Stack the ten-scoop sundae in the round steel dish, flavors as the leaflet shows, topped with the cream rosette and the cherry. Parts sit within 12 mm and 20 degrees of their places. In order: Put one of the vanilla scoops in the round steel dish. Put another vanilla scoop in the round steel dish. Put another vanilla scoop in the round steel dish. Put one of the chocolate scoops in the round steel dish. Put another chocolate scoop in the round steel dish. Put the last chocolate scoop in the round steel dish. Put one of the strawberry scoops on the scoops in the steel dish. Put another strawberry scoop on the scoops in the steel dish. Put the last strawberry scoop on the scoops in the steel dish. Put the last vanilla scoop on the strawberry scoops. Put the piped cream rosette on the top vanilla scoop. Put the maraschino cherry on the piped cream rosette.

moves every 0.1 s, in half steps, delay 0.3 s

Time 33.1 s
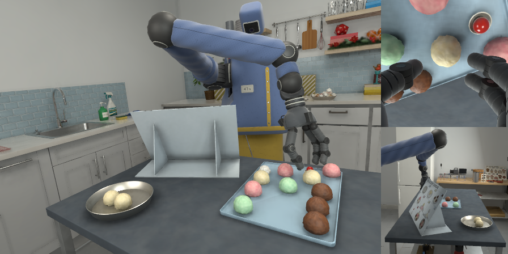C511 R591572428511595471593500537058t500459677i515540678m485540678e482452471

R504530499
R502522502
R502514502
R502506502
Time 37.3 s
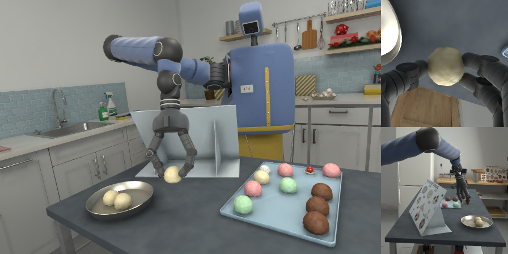C511 R479562409495595469599500483041t500468676i515531678m485532678e423456519

R407516549500514502500e460526568
R413516548500512502500e465526564
R422518546500508500500e467530563
R440518537e477526546
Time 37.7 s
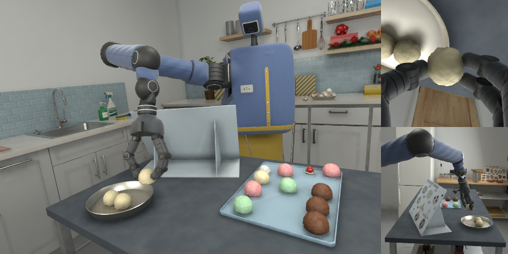C511 R458565417492595469596499472041t500468676i515531678m485532678e414461533

R460516527502502502500
R483506513
hold
hold
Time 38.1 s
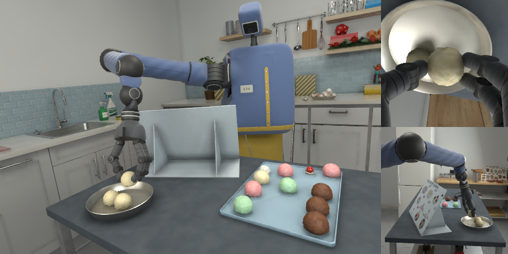C511 R443570426491595470595499468041t500468676i515531678m485532678e407466547

R502516502
R500534502
R500540502
R502534500
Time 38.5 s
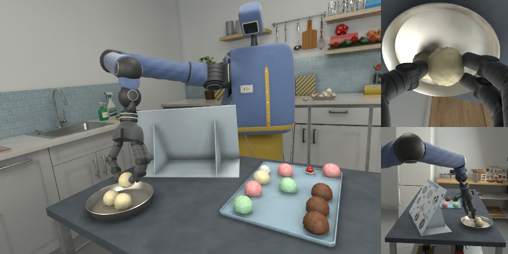C511 R441571427489595470595500468041t500468676i515531678m485532678e406466548

R504526501
R504518503t500505499i500495499m500496499
R504510503t500502500i500498500m500499500
R504504503t500499500i500501500m500501500
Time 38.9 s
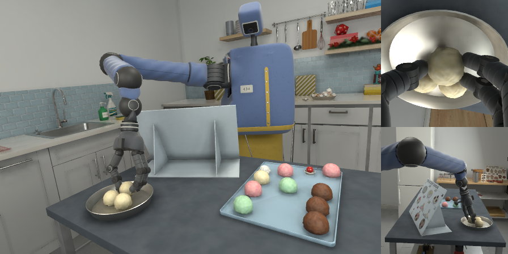C511 R441580427489595470595500467041t500468676i515531678m485532678e406470547

Rt500498500i500502500m500502500
R502498500t500497500i500504500m500504500
Ri500503500m500503500
Ri500503500
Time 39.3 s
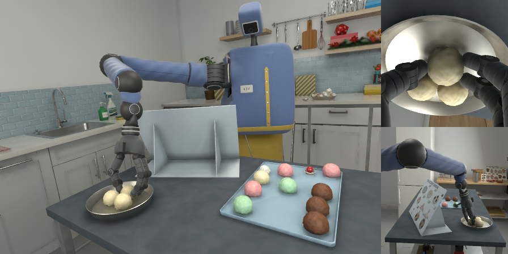C511 R441582427489595470595500467044t500466676i515532678m485532678e406472546

Rt500499500
hold
R504492503t500499500
R506478501e502490500
R515460497e505482497
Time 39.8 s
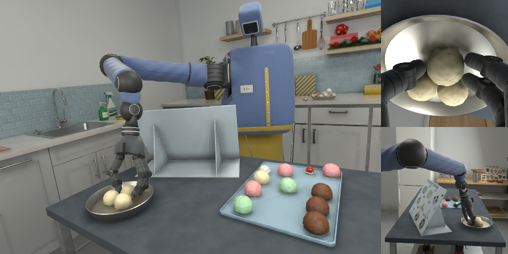C511 R441582427489595470595500467050t500464676i515536678m485536678e406472546

R539444489e511472484
R564438484500498500500t500496500i500504500m500504500
R586440478500496500500
R597452474500492500500m500504500e529472449
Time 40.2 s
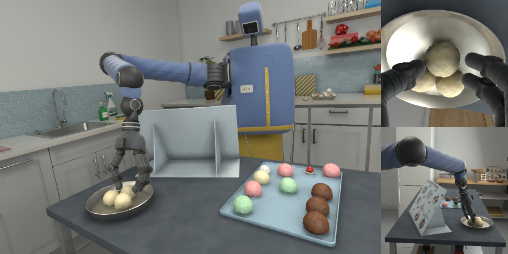C511 R443577426490595470595500467051t500463676i515536678m485536678e406469546

R602460471500490500500e534470442
R604464470500490500500t500499500e536472440
R606466470500490500500e539476438
R606468470498488500500e540478441
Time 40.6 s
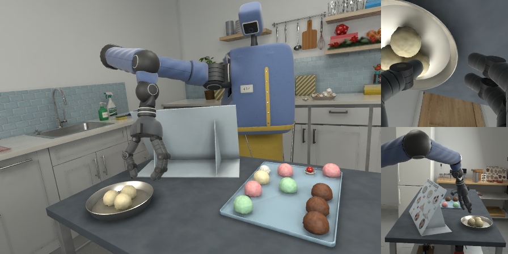C511 R461566421491595469596500471058t500459676i515540678m485539678e411462538

R606468470498488500500e542478441
R606472470498488500500e547480438
R606478468500488498500e549484436
R607484466500488498500e551488437
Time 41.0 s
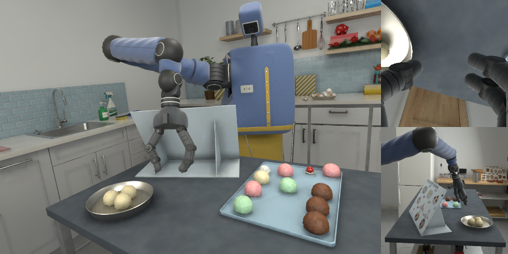C511 R480561415493594468598500478059t500459676i515540678m485540678e421456524

R607490466498488500500e554494435
R606496468498488500500e556498436
R606500468498488500500e557498438
R607506466498486500500e560506436
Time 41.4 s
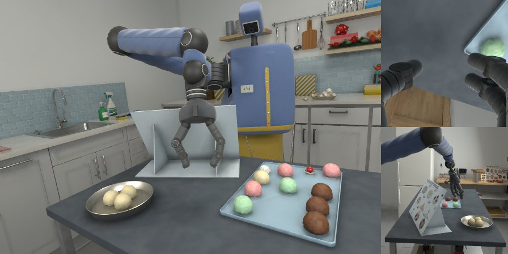C511 R505556407496594467599500487059t500459676i515540678m485540678e432450511

R606512468498486500500e561512437
R606518468498488500500e561514439
R606520468496490499500e565516439
R606522470498490500500e567518442
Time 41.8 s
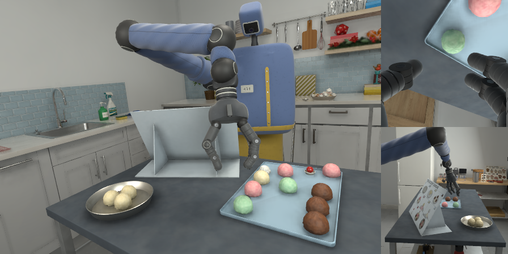C511 R528557400499594466600500497059t500459676i515540678m485540678e446449496

R604524470498488500500e568522444
R602528469498490500500e572524445
R600532471498492500500e572528447
R591532473498494500500e566528454
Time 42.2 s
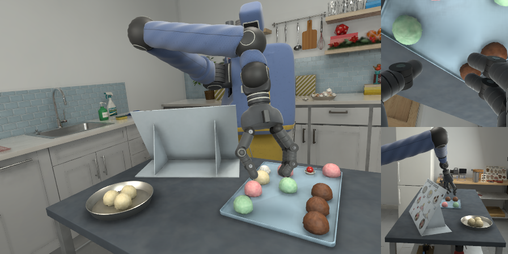C511 R550562393502594466600500505059t500459676i515540678m485540678e462451483

R571528479498496500500
R547522487
R524510494
hold
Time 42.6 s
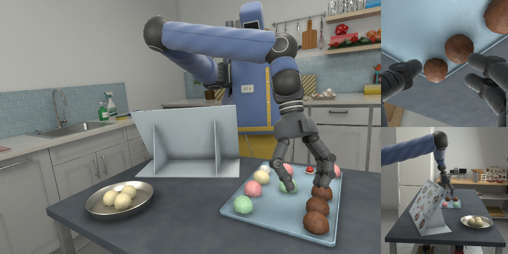C511 R568568388503594465600500510059t500459676i515540678m485540678e478455472

hold
R504516503
R505534503
R504540503
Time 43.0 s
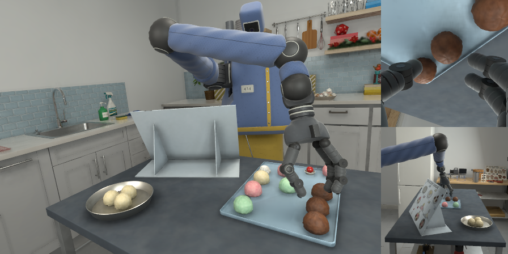C511 R574572386504594465599500510059t500459676i515540678m485540678e483458469

R502530500
R502522502
R504514503e498510498
hold
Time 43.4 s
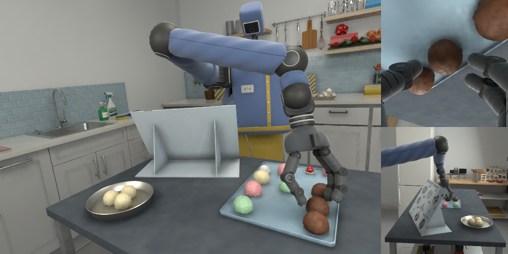C511 R575579386504594465599500511059t500459676i515540678m485540678e483462468

hold
hold
hold
hold
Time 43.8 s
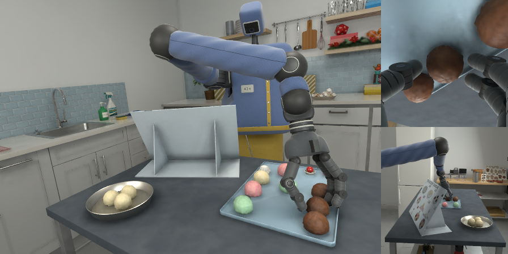C511 R575581386504593465599500511059t500459676i515540678m485540678e484464467

R502502502t500504500i500495500m500496500
R502504502t500512500i500488500m500488500
R502504500i500488500m500488500
R502502500t500501500i500498500m500499500
Rt500502499i500497499m500500499
Rt500506498i500495498m500498499
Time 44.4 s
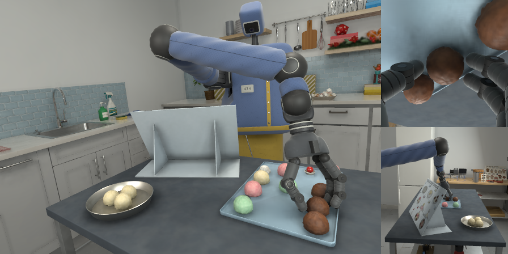C511 R575582386504594465599500511050t500463676i515535678m485536678e484464467

Rt500507498m500496499
R500496502t500508498i500493498m500495499
R493482505m500495499
R482466509
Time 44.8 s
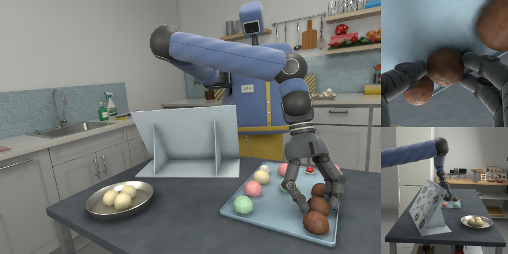C511 R575583386504594465599500511044t500466676i515532678m485532678e484465467

R456456518
R429456527500498500500e430474543
R408460533500496500500e416478553
R403464536500494500500e411482560
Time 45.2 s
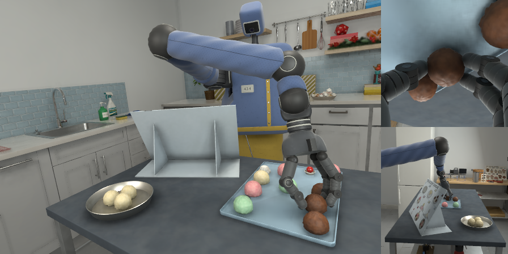C511 R572580387504593465599500510042t500467676i515532678m485531678e481463468

R401470535500494500500e410488564
R401472535500494500500e411490568
R399476537502492500500e413496570
R399476537502492500500e416500573
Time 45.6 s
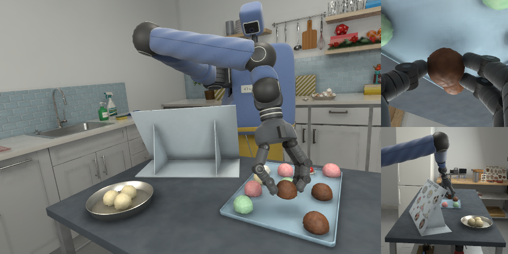C511 R554571393505593464599500513042t500467676i515532678m485531678e464457479

R399476537502492500500e420502576
R401476537500492500500e423502581
R401474537500492500500
R400472539500492502500
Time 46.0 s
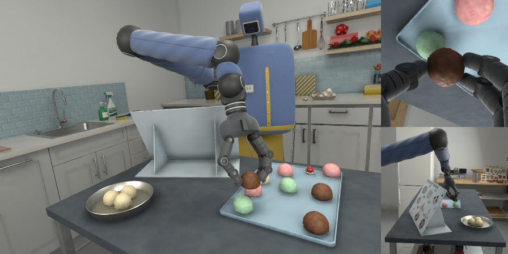C511 R532566400507593465598500519042t500467676i515532678m485531678e445455495

R400470539502492502500e436504585
R401470537502492500500e442502586
R403470538502490500500e444506587
R400472539500490502500e448512588
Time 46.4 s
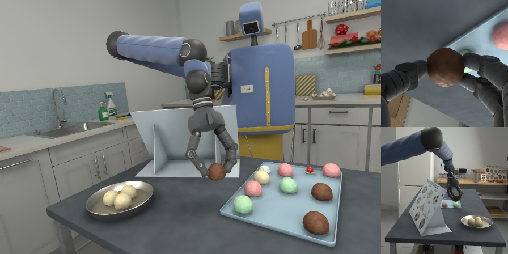C511 R513562407509593465597499524042t500467676i515532678m485531678e429455513

R400478539500492502500e453516584
R398486539502492500500e457520581
R399496537502492500500e460524578
R397506535500492500500e465530573
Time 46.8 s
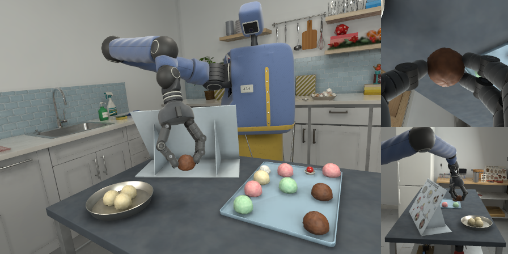C511 R488556416512593466595500531042t500467676i515532678m485531678e416456532

R398514533500492502500e468532567
R400522531500492502500e471536562
R400530529500494502500e477532555
R402536530500494500500
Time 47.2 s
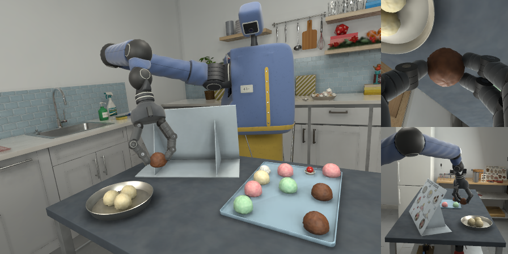C511 R466555423514593467593499537042t500467676i515532678m485531678e408460549

R407536526500494500500
R414540524
R435534518
R458526514500500502500
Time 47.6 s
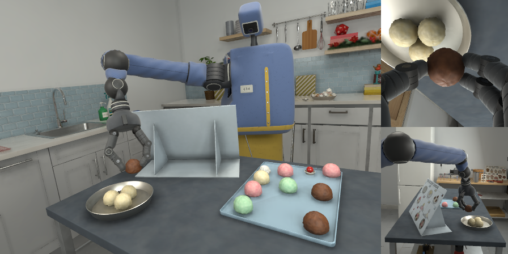C511 R447561429516593467591500542042t500467676i515532678m485531678e402467562

R482512507e499502504
Re500498500
hold
R502496502
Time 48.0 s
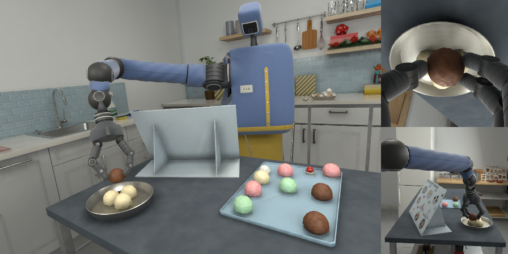C511 R430570433517593468590499544042t500467676i515532678m485531678e400473568

R502500502
R502516502
R504532503
R502538502
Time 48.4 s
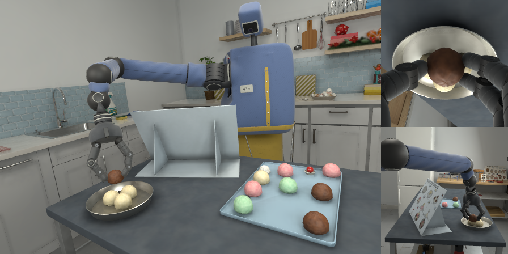C511 R429571433516593468590500544042t500467676i515532678m485531678e400473568

R502534502
R504526503
R504518501t500505499i500495499m500496499
R504510501t500502500i500498500m500499500
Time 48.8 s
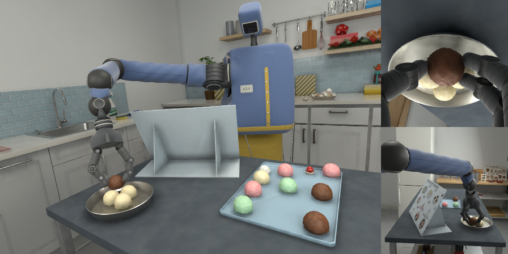C511 R428577433516593468590500544042t500467676i515532678m485531678e399475567

R502506502t500499500i500501500m500501500
Rt500498500i500503500m500502500
Rt500498500i500503500m500503500
hold
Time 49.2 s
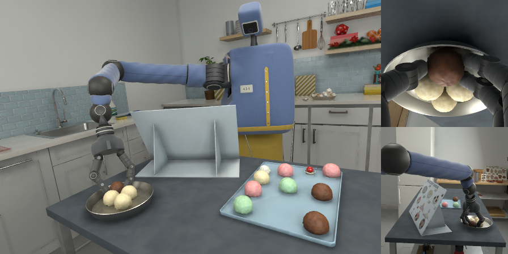C511 R429582433516593468590499544043t500467676i515532678m485531678e399477566

Ri500503500
Ri500504501
hold
R504496503i500505501
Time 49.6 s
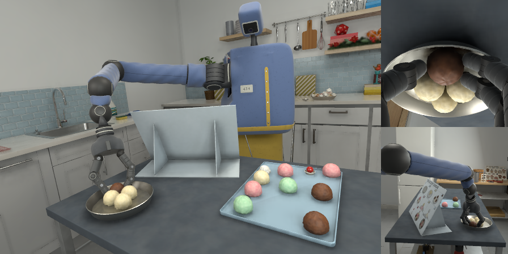C511 R429582433517593468590499544047t500464676i515533678m485534678e399477566

R508484502e503490496
R519468496i500505500
R544452484i500503500
R568448475t500496500i500503500m500504500
R585454464502502500500t500495500m500505500
R594464459502506498500t500495500m500505500e521474437
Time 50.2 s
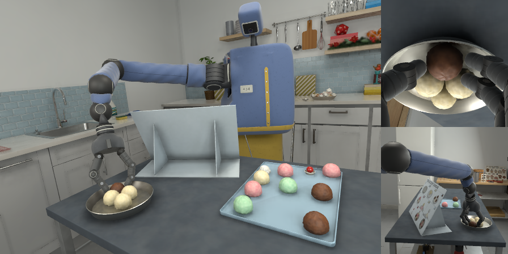C511 R430579433516593468590499544049t500464676i515537678m485534678e400475566

R598472460500510498500e523474437
R600476461500510498500e523480437
R602480461501510496500e525484434
R600482459501512496500e530484429
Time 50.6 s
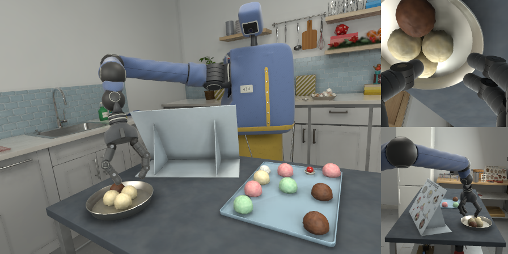C511 R446571426516593468591499542057t500460676i515539678m485539678e403469556

R600482459499512496500e532486431
R602484461501512496500e534486429
R601484463501512496500e537490428
R602484461500512498500e541488427
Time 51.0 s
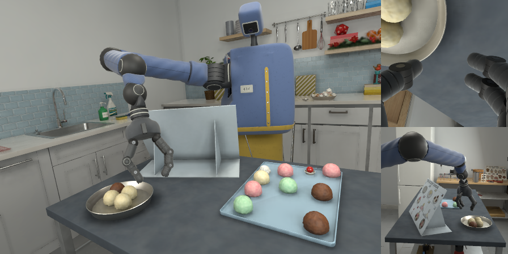C511 R467567417515593467594497534058t500459676i515540678m485540678e409464542

R600492459498512498500e546492423
R599496454499512496500e548498424
R597502454501512496500e552502421
R599506454501512496500e557506419
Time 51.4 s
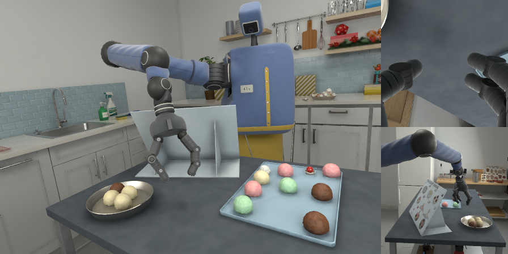C511 R488564409514593467597495525058t500459676i515540678m485540678e418460526

R599504452499512496500e560504422
R597506452499512496500e564508423
R597506454500512498500e566510425
R597504454500512498500e572512425
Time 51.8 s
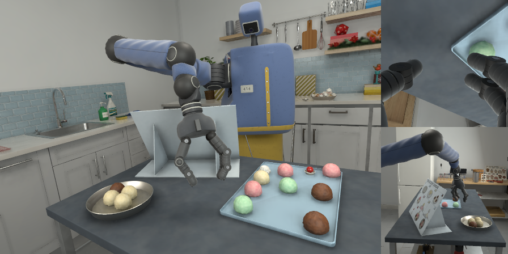C511 R509565399513593466598492516059t500459676i515540678m485540678e430459508

R597506452498512498500e573508431
R597508454498512498500e574512433
R597506454498510498500e578514436
R597508454498510498500e580518438
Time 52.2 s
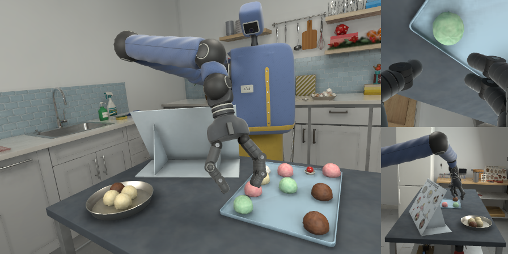C511 R529566388512593466599490507059t500459676i515540678m485540678e446459492

R594510456500508498500e579522442
R586510458500506498500e575518450
R568512467
R547512479498502500500
